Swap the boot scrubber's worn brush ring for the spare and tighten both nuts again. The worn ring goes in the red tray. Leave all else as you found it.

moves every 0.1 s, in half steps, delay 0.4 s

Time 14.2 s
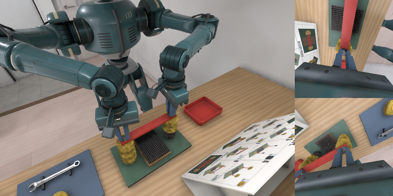C542 R473603325500600500410500457012e402530343 L512602348500600500440500580012e553549412

R502500501499384502500 L500500500498384499500
R501500503499386502500 L500500500501386498500
R501500503502386501500 L500500500501388498500
R501500503502384501500 L500500500500386500500
R501502503502386501500e498506499 L500500500498386499500
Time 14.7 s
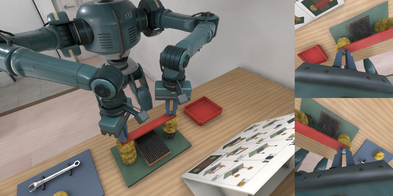C542 R473603325500600500481500402012e401533342 L512602348499600500400499498012e553548412

R501502503502386501500 L500500500498384499500
R501502503502384501500 L500500500500384500500
R501502503502384501500 L500500500500386500500
R501502503502386501500 L500500500500388500500
R501502503502398501500e498506499 L500500500500396500500
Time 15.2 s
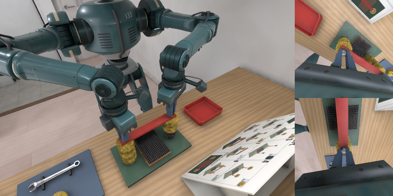C542 R473603325500600500581500441012e400536342 L512602348500600500459500409012e553548412

R501502503500414500500 L500500500500412500500
R501502503500446500500 L500500500500446500500
hold
hold
R501502503502500501500
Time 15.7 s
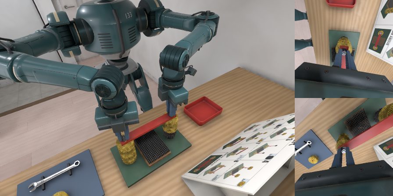C542 R473603325500600500594500535012e400538341 L512602348500600500554500416012e553547412

hold
hold
R501502503500508500510 L500500500500506500510
R501502503500518500507 L500500500500518500507
R500500500500544500500 L500500500500544500500
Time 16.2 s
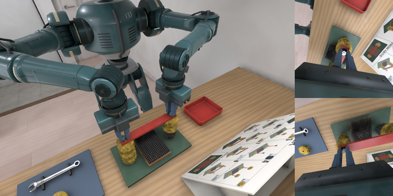C542 R473603325500600500587500550012e400539341 L512602348500600500566500425012e553547412

R498500499500570500500 L500500500500570500500
R498500499500594500500e501486503 L500500500500592500500
R500500500501606498500 L500500500500606500500
R502498501499614497500 L500500500500614500500
R500500500500614500500 L500500500500614500500
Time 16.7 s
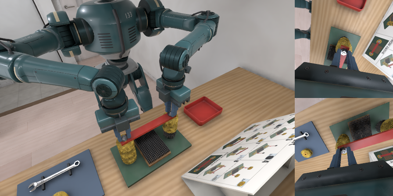C542 R473603325500600500596500529019e400538341 L512602348500600500547500412019e553547412

R500500500500616500500 L500500500502614501500
R500500500500616500500e501488503 L500500500502616501500
R500500500499614497500 L498500499500616500500
R500500500499614497500 L500500500499614502500
R498500499500616500500 L500500500499614502500
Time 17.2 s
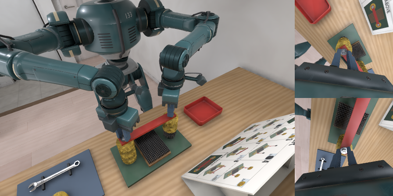C542 R473603325500600500578500437019e401536342 L512602348500600500454500411019e553548412

R501500498500614500500e507484504 L500500500500614500500
R501498498500616500500 L500500500500616500500
R500498500501614498500 L500500500500614500500
R500500500499616497500 L500500500500614500500
R500502500498616499500 L500500500500616500500
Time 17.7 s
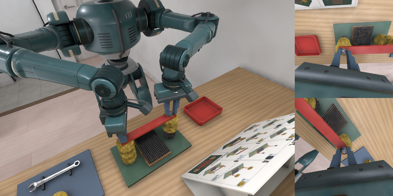C542 R473604325500600500485500401019e401533342 L512602348499600500400499494019e553549412

R500500500500614500500e506482505 L500500500502614501500
R500500500500614500500 L500500500502614501500
R500498500501614498500 L500500500500616500500
R500500500501614498500 L500500500499616502500
R498500499500616500500 L500500500501614503500
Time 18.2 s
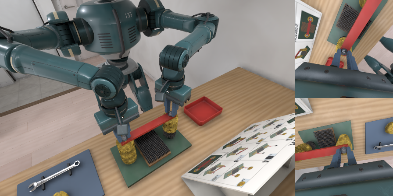C542 R473604325500600500407500463019e402530343 L512602348500600500444500583019e553549412

R500500500500614500500e510478507 L500500500502614501500
R500498500500614500500 L500500500500616500500
R500498500499614497500 L500500500500614500500
R500500500499604497500 L500500500500602500500
R500500500500586500481 L500500500500584500481
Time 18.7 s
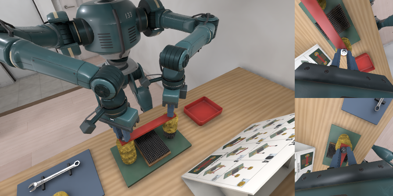C542 R473604325500600500421500561019e403526345 L512602348500600500543500590019e553549412

L500500500500546500500
R502500501500502500500 L500502500500504500500
R500500500500460500500 L500502500500462500500
R500500500500430500500 L500500500500430500500
R500500500500406500500 L500500500500406500500
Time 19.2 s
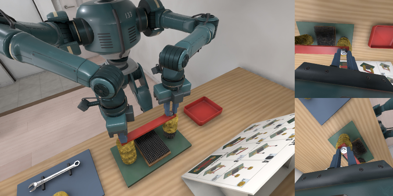C542 R473603325500600500492500600014e405522346 L512602348500600500596500528016e553550412

R500500500502392501500 L500500500500392500500
R500500500501386503500e496514496 L500500500500386500500
R500500500499386502500 L500500500500384500500
R502500501500386500500 L500500500500386500500
R500500500500384500500 L500500500501384498500e498494499
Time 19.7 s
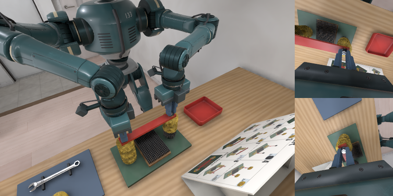C542 R473603325500600500447500585012e403525345 L512602348500600500572500569012e553550412

R499500502500386500500 L500500500501386498500
R499500502500386500500 L500500500498386499500
R499500502501386503500 L500500500498384499500
R499500502501384503500e501508498 L500500500498384499500
R499500502499386502500 L500500500501386498500
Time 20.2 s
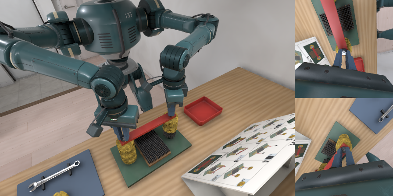C542 R473603325500600500400500507012e402528344 L512602348500600500487500599012e553549412

R499500502500386500500 L500500500501388498500
R499500502502386501500 L500500500500386500500
R499502502501384503500 L500500500498384499500
R499502502501386503500 L500500500498386499500e500490500
R499502502502386501500e498506499 L500500500501386498500
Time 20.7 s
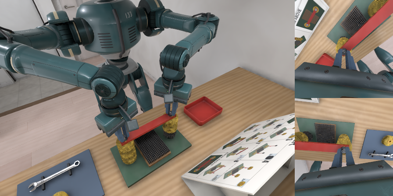C542 R473603325500600499451500413012e401532343 L512602348500600500404500530012e553549412

R499502502502384501500 L500500500500384500500
R499502502500386500500 L500500500500386500500
R499502502499386502500 L500500500500386500500
R499502502501384503500 L500500500501384498500
R499502502501386503500e503506499 L500500500501386498500
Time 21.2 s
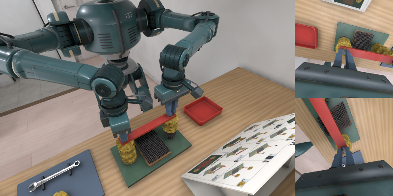C542 R473603325500600500551500414012e400535342 L512602348500600500426500432012e553547412

R499502502502388501500 L500500500501388498500
R501502503502398501500 L500500500500398500500
R501502503502412501500 L500500500498412499500
R501502503500448500500 L500500500500448500500
R501502503500480500500 L500500500500480500500
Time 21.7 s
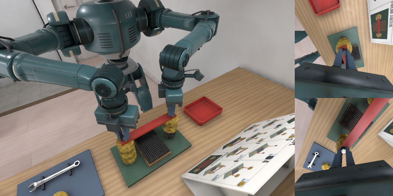C542 R473603325500600500599500490012e400537342 L512602348500600500510500401012e553547412

hold
hold
R501502503502508501510 L500500500500508500510
R501502503502518501507 L500500500500518500507
R500500500500544500500 L500500500500544500500
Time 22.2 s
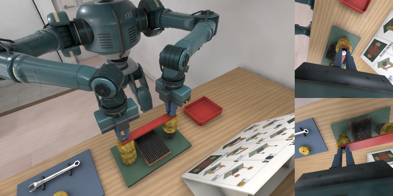C542 R473603325500600500587500550012e400539341 L512602348500600500566500425012e553547412

R499500497498570499500e499488502 L500500500500570500500
R499500497498594499500 L500500500500594500500
R500498500500606500500 L500500500500606500500
R502500501501612498500 L500502500500612500500
R500500500501616498500e501488503 L500500500502614501500
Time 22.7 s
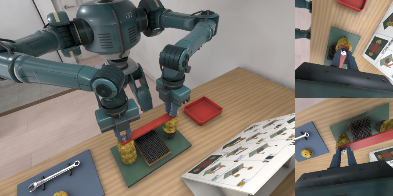C542 R473603326500600500596500529019e400538341 L512602348500600500548500412019e553547412

R500500500500616500500 L500500500502614501500
R500498500498614499500 L498500499499614502500
R500500500498614499500 L500500500499616502500
R500500500501614498500 L500500500500614500500
R500500500501614498500e504488502 L500500500500614500500
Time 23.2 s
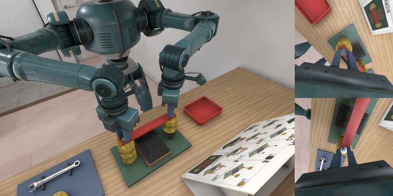C542 R473603325500600501584500446019e400536342 L512602348500600500464500407019e553548412

R501500498500614500500 L500502500500614500500
R500498500498616499500 L500500500502614501500
R500500500498616499500 L500500500502616501500
R498500499501616498500e504484504 L500500500500616500500
R500500500501614498500 L500500500499614502500
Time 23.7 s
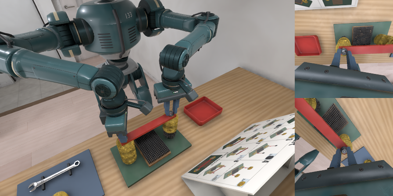C542 R473603325500600500486500401019e401533342 L512602348500600500400500494019e553548412

R500500500500614500500 L500500500499614502500
R500500500500614500500 L500500500500614500500
R500500500500614500500 L500500500500614500500
R500500500500616500500 L500500500502616501500
R501498498498614499500e508480506 L500500500502614501500
